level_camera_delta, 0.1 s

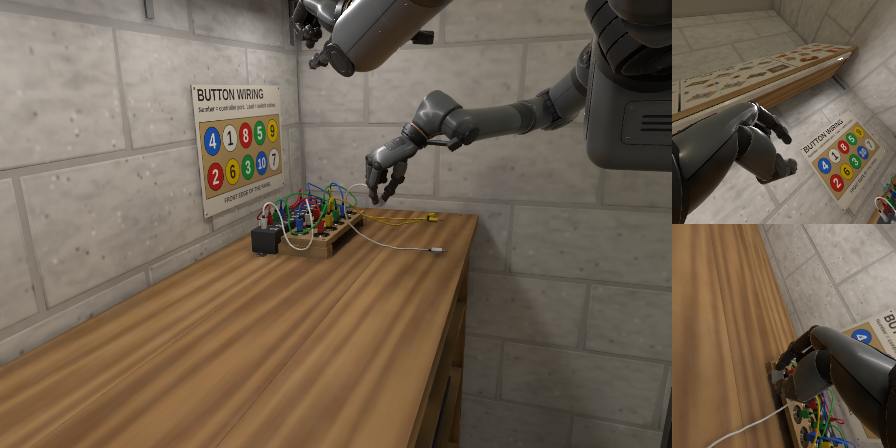R 92 223 1026, -19 96 21, -92 -10 -38, 2, tips 13 34 123, 25 60 125, 6 45 63, -14 43 57. L -38 -67 812, -46 57 68, 32 82 -47, 12, tips 17 -27 123, 25 -66 125, 6 -43 74, -13 -40 66. Base. Camera 1226, -1 27 96, 100 2 0

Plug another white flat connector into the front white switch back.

R506501562516482512498t505522492i498479491m500500501r500499500 L500500500500500500501t499500500i500500500m500500500r500500500 B500500500
